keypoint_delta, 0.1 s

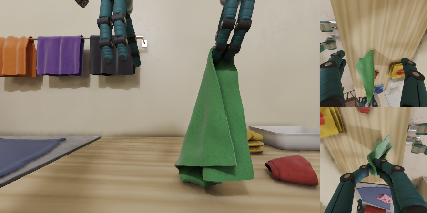R 118 -101 259, -13 96 27, -13 25 -96, 0, tips 0 -8 146, 12 4 147, -12 4 147. L -63 -99 278, 14 96 24, 6 -25 97, 126, tips 0 74 146, 12 -74 147, -12 -73 147. Base. Head 6 0. Camera 956, 0 0 100, 100 0 0

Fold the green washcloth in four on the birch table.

R499495501503500501501500501t500518491i500486493m500486493 L491501500505498499510498508t500496501i500503501m500503500 B500500500
